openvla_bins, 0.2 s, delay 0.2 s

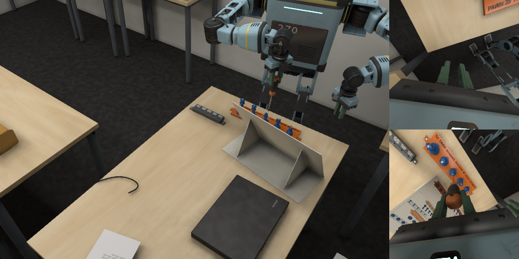R 359 -215 1521, 0 73 68, 89 -31 33, 31. L 669 -71 1579, -1 72 69, -39 -64 66, 21. Base. Camera 1898, 0 -73 -69

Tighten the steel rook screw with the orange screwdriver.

133 130 126 129 65 71 0 128 128 128 128 128 128 49 128 128 128
